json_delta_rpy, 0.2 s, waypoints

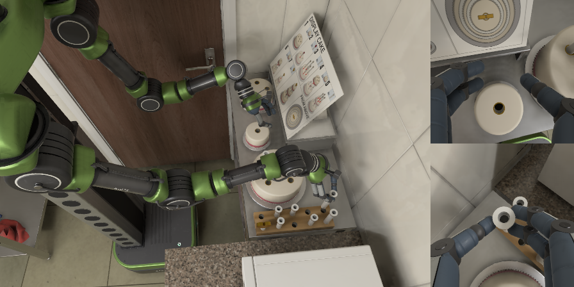R 799 -200 195, 46 -43 -78, -69 -73 0, 14, tips 0 -15 144, 12 18 147, -12 13 145. L 654 138 169, 60 -16 -78, -26 -96 0, 43, tips 0 31 145, 12 -29 147, -12 -30 147. Base. Camera 462 -544 1164, -3 51 -86, 99 -7 -8

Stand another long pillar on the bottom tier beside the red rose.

{"right": {"position": {"x": -44.2, "y": 22.8, "z": 41.0}, "rotation": {"roll": 0.0, "pitch": 0.1, "yaw": 8.0}, "grip": 0.00, "thumb": {"thumb_x": 0.0, "thumb_y": 13.0, "thumb_z": -5.0}, "index": {"index_x": 0.0, "index_y": -15.0, "index_z": -6.0}, "middle": {"middle_x": 0.0, "middle_y": -7.0, "middle_z": -2.0}}, "left": {"position": {"x": -0.3, "y": 0.1, "z": 0.2}, "thumb": {"thumb_x": 0.0, "thumb_y": -0.7, "thumb_z": -0.1}, "index": {"index_x": 0.0, "index_y": -0.3, "index_z": 0.1}, "middle": {"middle_x": 0.0, "middle_y": -0.1, "middle_z": -0.1}}, "base": {"forward": 0.1, "left": 0.1, "turn_left": 0.0}}
